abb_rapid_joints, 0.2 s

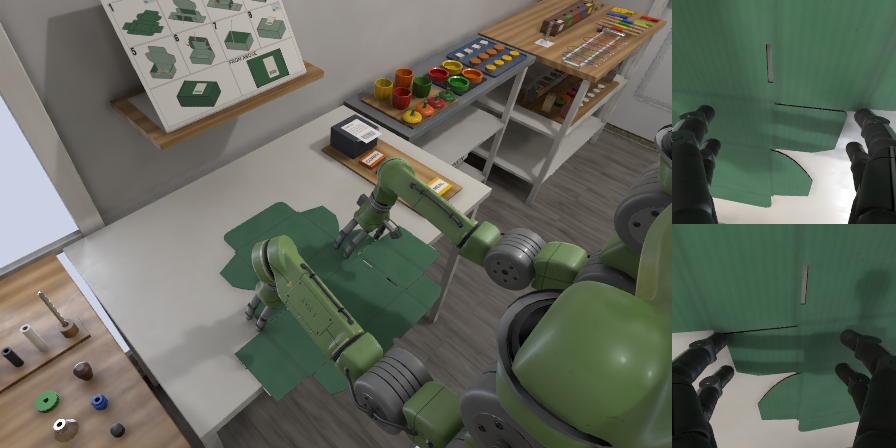R joints -2 -1 53 51 42 -106 -52, 602 -146 828, 25 14 -96, 0 99 15, 106, tips 19 -61 147, 18 61 146, -18 61 146, -18 -61 146. L joints -4 -2 56 48 41 -105 -52, 601 129 829, 25 -15 -96, 1 99 -15, 126, tips 19 74 146, 18 -73 147, -18 -73 147, -18 73 147. Torso joints 695. Base. Camera 114 461 1703, 47 -50 -72, -71 -71 3
T_ROB_R: MoveAbsJ [-2.0,-0.9,52.7,50.9,41.5,-106.5,-52.4], vmax, fine, tool0;
T_ROB_R: g_MoveTo 105.6;
T_ROB_R: Set_thumb [18.5,-61.0,146.5];
T_ROB_R: Set_index [18.4,60.6,146.5];
T_ROB_R: Set_middle [-18.4,60.6,146.5];
T_ROB_R: Set_ring [-18.4,-60.6,146.5];
T_ROB_L: MoveAbsJ [-4.0,-1.9,55.7,48.1,40.6,-105.0,-51.6], vmax, fine, tool0;
T_ROB_L: g_MoveTo 126.1;
T_ROB_L: Set_thumb [18.7,74.2,146.5];
T_ROB_L: Set_index [18.4,-73.4,146.6];
T_ROB_L: Set_middle [-18.4,-73.4,146.6];
T_ROB_L: Set_ring [-18.4,73.4,146.6];
Set_torso [694.9];
Set_base [0.0,0.0,0.0];

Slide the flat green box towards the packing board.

T_ROB_R: MoveAbsJ [-1.9,-0.8,52.5,50.7,41.9,-106.2,-52.4], vmax, fine, tool0;
T_ROB_R: g_MoveTo 104.4;
T_ROB_R: Set_thumb [18.8,-60.3,146.9];
T_ROB_R: Set_index [18.4,60.6,146.2];
T_ROB_R: Set_middle [-18.4,60.6,146.2];
T_ROB_R: Set_ring [-18.4,-60.5,146.2];
T_ROB_L: MoveAbsJ [-3.9,-1.7,55.5,47.8,40.9,-104.9,-51.6], vmax, fine, tool0;
T_ROB_L: Set_thumb [19.3,73.9,146.4];
T_ROB_L: Set_index [18.4,-73.8,146.4];
T_ROB_L: Set_middle [-18.4,-73.7,146.5];
T_ROB_L: Set_ring [-18.4,73.7,146.5];
Set_base [0.0,0.1,0.0];
